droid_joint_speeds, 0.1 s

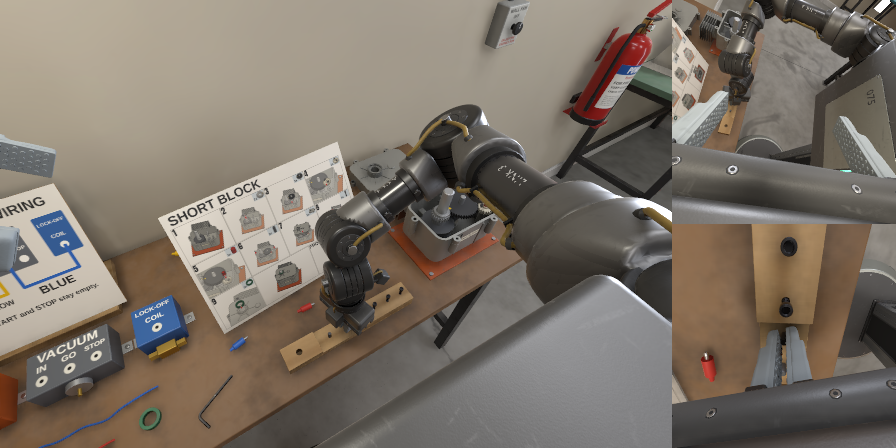R joints 73 27 -118 112 -61 -26 64, 375 -195 31, 0 0 -100, -95 -30 0, 7. L joints 96 39 -38 132 -65 35 -47, 332 69 604, -13 -81 -56, -96 -3 26, 110. Torso joints 852. Base. Camera 118 -36 743, 57 -30 -77, -47 -88 0

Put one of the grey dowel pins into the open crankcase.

[0.07, 0.01, 0.02, 0.10, -0.07, 0.03, 0.10, 1.00, 0.00, 0.00, 0.00, 0.01, 0.00, 0.00, 0.00, 0.00, 0.001, 0.000, 0.000, 0.00]
